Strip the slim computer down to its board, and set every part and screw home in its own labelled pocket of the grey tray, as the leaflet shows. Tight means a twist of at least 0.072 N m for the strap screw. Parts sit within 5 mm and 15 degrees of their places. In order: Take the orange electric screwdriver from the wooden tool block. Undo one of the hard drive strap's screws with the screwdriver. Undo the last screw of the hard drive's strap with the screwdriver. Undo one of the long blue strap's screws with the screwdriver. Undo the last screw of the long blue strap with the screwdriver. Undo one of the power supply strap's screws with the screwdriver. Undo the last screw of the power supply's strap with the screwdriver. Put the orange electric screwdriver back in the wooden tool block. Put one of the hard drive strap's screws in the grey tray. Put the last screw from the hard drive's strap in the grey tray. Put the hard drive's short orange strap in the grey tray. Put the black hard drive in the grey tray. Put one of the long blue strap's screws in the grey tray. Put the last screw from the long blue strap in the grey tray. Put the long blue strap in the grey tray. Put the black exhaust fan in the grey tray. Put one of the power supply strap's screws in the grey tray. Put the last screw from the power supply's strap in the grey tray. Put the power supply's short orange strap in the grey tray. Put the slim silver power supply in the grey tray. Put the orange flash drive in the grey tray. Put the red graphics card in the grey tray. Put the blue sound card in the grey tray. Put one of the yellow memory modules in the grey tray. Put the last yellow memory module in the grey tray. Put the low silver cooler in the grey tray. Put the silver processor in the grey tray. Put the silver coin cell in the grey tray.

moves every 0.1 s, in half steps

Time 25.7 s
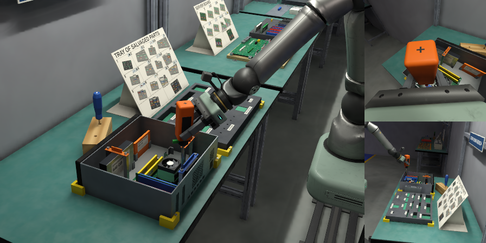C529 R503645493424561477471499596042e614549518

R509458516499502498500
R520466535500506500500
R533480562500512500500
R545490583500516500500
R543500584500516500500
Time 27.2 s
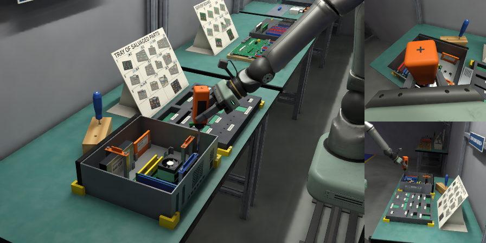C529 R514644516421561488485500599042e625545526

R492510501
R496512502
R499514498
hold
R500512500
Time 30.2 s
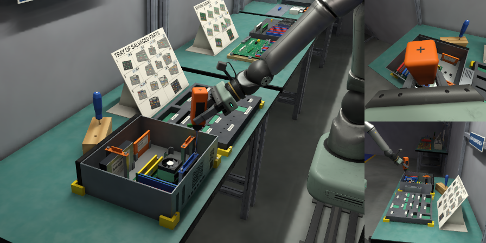C529 R513645517421560488485500599042e623546524

R500496500
R498478501
R494462507
R490464517500504500500
R479478537498510501500
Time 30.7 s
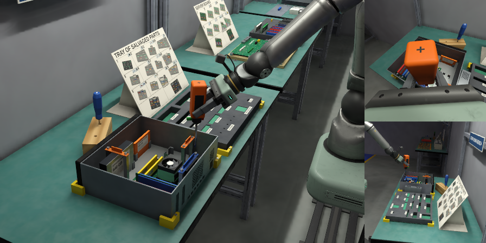C529 R512639518421561489486500599042e626545528

R470492552500514500500
R470506552500512500500
R477516543500508500500
R487526525501504502500
R495528509501502502500
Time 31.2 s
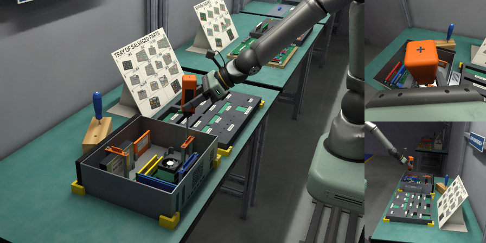C529 R505642530420561496495500600042e619546526

R499518503
R501506502
hold
hold
R496504500
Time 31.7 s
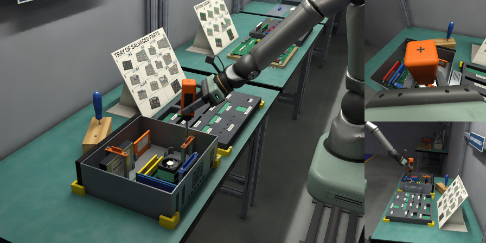C529 R505645530420560497496500600042e617547525

R492510497
R492516497
R497518499
R502512499
hold
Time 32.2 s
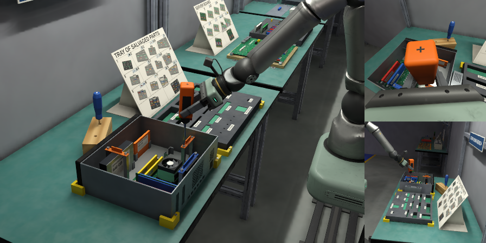C529 R504647530420560497496499600042e614548523

hold
hold
hold
hold
hold
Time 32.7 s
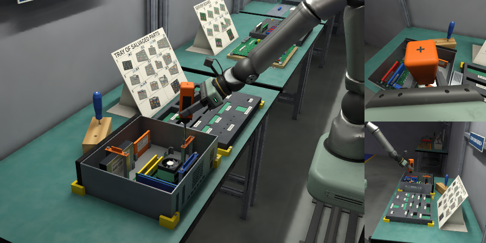C529 R504647530420559497496499600042e614548523

hold
hold
hold
hold
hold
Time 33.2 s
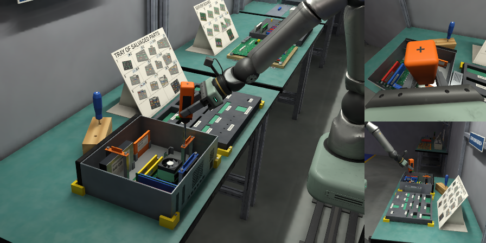C529 R504647530420559497496499600042e614548523

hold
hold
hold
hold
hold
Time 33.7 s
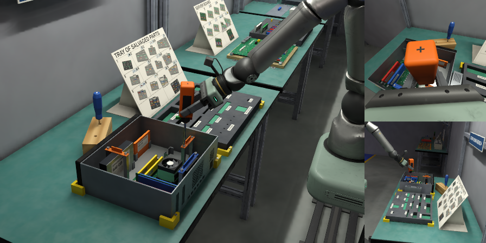C529 R504646530420559497496499600042e615548523

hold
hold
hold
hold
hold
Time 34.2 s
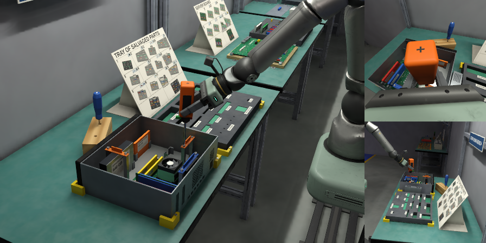C529 R504646530420559497496499600042e615548523

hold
R500516500
hold
hold
hold
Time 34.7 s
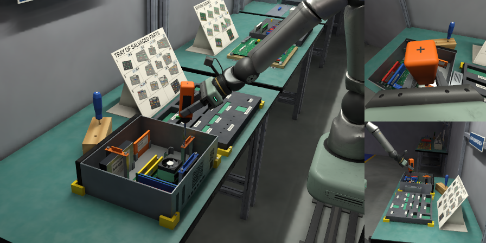C529 R504646530420559497495500600042e615548523

hold
hold
R499496498
R502476499
R506462508
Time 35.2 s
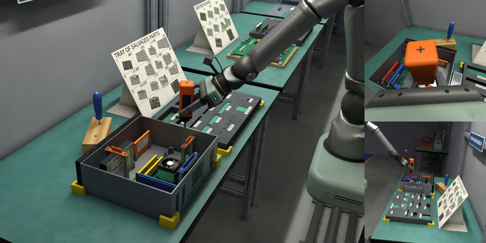C529 R504645530420560497496499600042e617547525

R513462520498504501500
R522476541498510501500
R534488557500514500500
R532500558500512500500
R524512544500508500500
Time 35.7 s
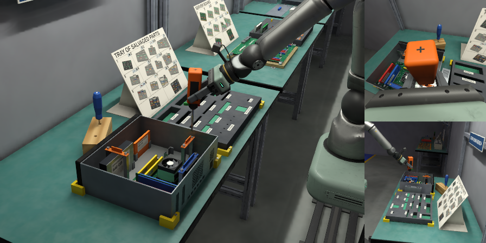C529 R510639541420560503504500600042e625545531

R513524525
R507530510500502500500
R503520503
R501506502
hold
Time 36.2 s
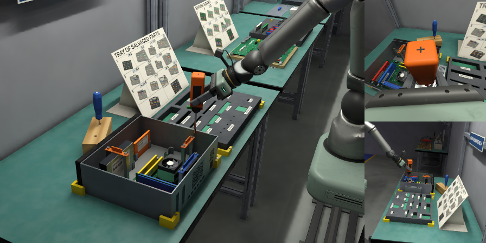C529 R512645545420560505506500600042e622545529

hold
R496500500
R492504501501502502500e487506484
R490508502
R494510501
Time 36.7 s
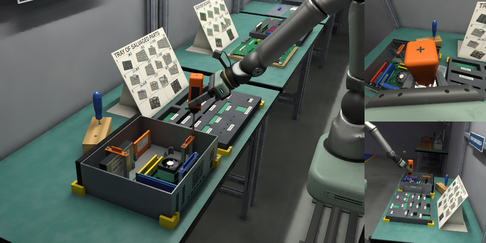C529 R511646545420560505507500600042e620546527

R497512503
R500514500
R500510500
hold
hold
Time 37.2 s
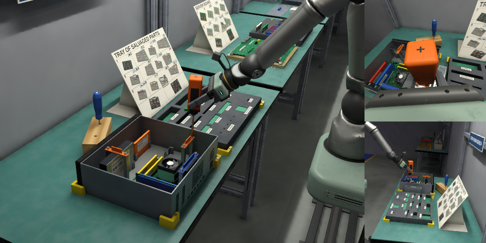C529 R510647545420560506507500600042e618547526

hold
hold
hold
hold
hold
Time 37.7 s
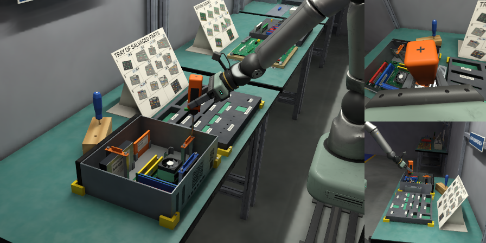C529 R510647545420560506507500600042e618547526

hold
hold
hold
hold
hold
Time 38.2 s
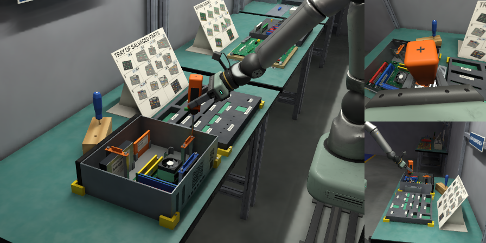C529 R510647545420560506507500600042e618547527

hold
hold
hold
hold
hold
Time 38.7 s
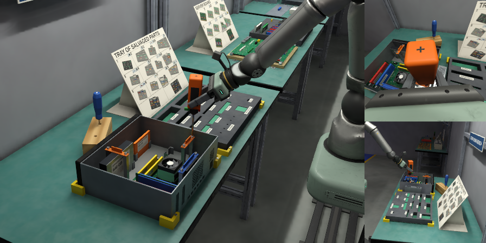C529 R511646545420560505507500600042e618546527

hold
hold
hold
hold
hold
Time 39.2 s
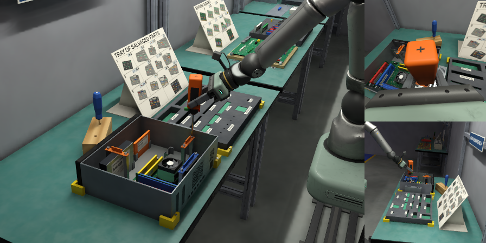C529 R510646545420559505507500600042e618547527

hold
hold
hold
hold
R500494500
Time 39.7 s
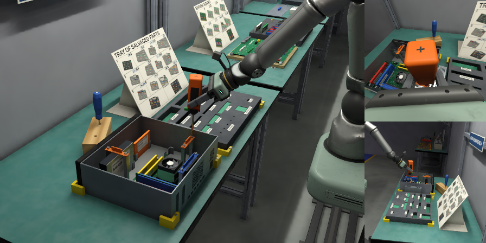C529 R510646545420559505507500600042e618547527

R497474499
R483464496500502500500
R466472493500506500500
R438484488500512500500
R417492486501518502500
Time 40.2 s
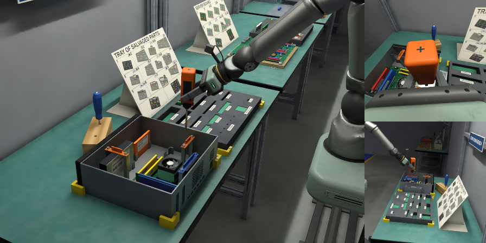C529 R503640544421560509512500599042e617547525

R403500483501522502500
R401502482501522502500
R403502483501522502500
R403506483501522502500
R410510483501522502500
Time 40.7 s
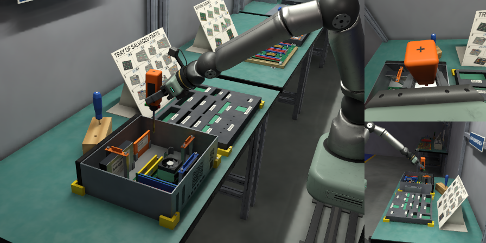C529 R476642539424560526532500595042e596561504

R419516485500518500500
R438530488500512500500
R454548494
R472568495
R486584497501500502500
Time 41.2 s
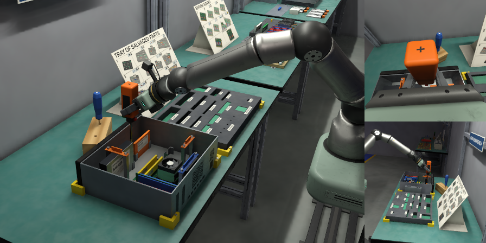C529 R460651536427560533541500591042e581578495

R496580500
R500564500
R501534502
hold
R502498499
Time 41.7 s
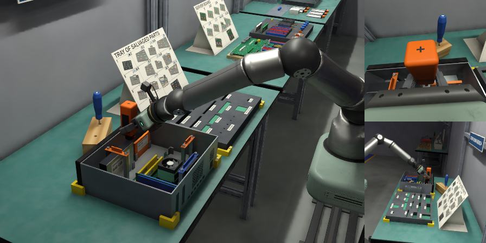C529 R459667536427560533541500591042e576586492

hold
hold
hold
R491498504
R483498507
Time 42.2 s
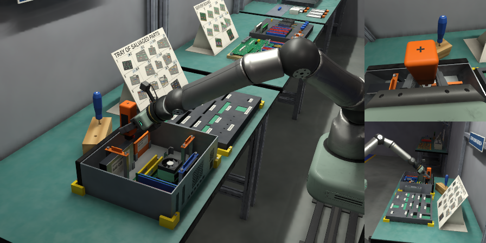C529 R458667536427560533541500591042e576586493

R482500508
R484500509
R487498506
hold
hold
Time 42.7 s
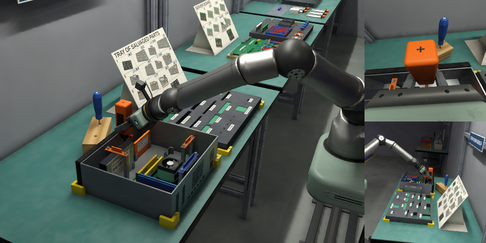C529 R455667537427560533541500591042e573588495

hold
R502472499
R502440499
R500412500
R498402501
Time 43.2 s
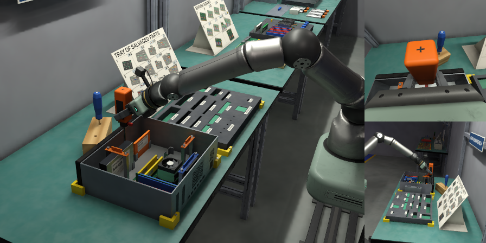C529 R455653537427560533541500591042e577582497

R491404504500496500500
R482416508500492500500
R471442513500486500500
R463464514500480500500
R455486517500476500500
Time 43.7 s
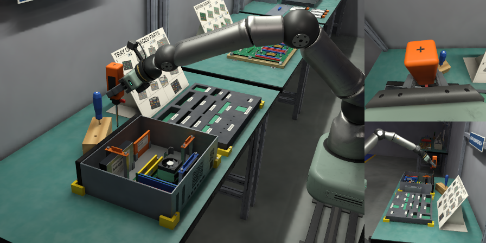C529 R449637540425560526532499595042e578573511

R449500518498472501500
R441514519498468501500
R434522524501464502500
R434528524499468503500
R442530523499476503500
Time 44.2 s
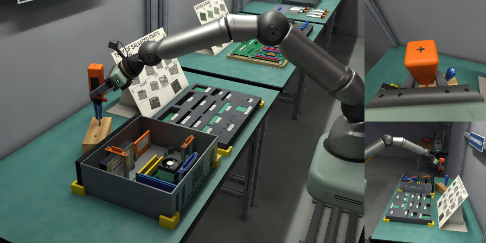C529 R431642546420560502502499600042e566582539

R463536516499486503500
R484538509
R496524502
hold
hold
hold
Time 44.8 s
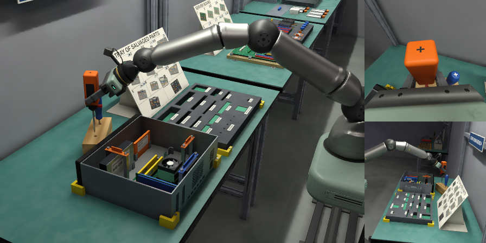C529 R427648548420559498498500600042e562590546

R499508498499498498500
R500518496
R499522498
R501520497
R500524500
